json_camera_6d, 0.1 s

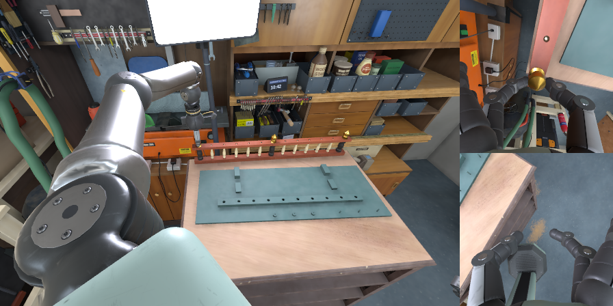R 493 300 385, 33 48 81, 66 50 -56, 40, tips 0 -30 145, 23 102 129, 0 28 147, -23 103 129. L -148 -56 905, 0 74 68, 23 66 -72, 20, tips 0 20 144, 23 -98 133, 0 -17 146, -23 -99 133. Base. Head 48 42. Camera 702, 0 -74 -67
{"right": {"position": [0.493, 0.300, 0.385], "rotation": [0.679, -0.718, 0.153, 0.658, 0.503, -0.560], "gripper": 0.040, "thumb": [0.000, -0.030, 0.145], "index": [0.023, 0.102, 0.129], "middle": [0.000, 0.028, 0.147], "ring": [-0.023, 0.103, 0.129]}, "left": {"position": [-0.148, -0.056, 0.905], "rotation": [0.973, -0.156, 0.170, 0.231, 0.657, -0.718], "gripper": 0.020, "thumb": [0.000, 0.020, 0.144], "index": [0.023, -0.098, 0.133], "middle": [0.000, -0.017, 0.146], "ring": [-0.023, -0.099, 0.133]}, "base": [0.000, 0.000, 0.000], "head": [0.837, 0.734]}

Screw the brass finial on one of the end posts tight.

{"right": {"position": [0.493, 0.301, 0.385], "rotation": [0.679, -0.718, 0.153, 0.658, 0.503, -0.560], "gripper": 0.040, "thumb": [0.000, -0.029, 0.145], "index": [0.023, 0.103, 0.129], "middle": [0.000, 0.029, 0.147], "ring": [-0.023, 0.103, 0.129]}, "left": {"position": [-0.148, -0.057, 0.905], "rotation": [0.960, 0.187, -0.210, -0.281, 0.648, -0.708], "gripper": 0.005, "thumb": [0.000, -0.007, 0.131], "index": [0.023, -0.092, 0.138], "middle": [0.000, 0.022, 0.122], "ring": [-0.023, -0.093, 0.138]}, "base": [0.000, 0.000, 0.000], "head": [0.837, 0.734]}
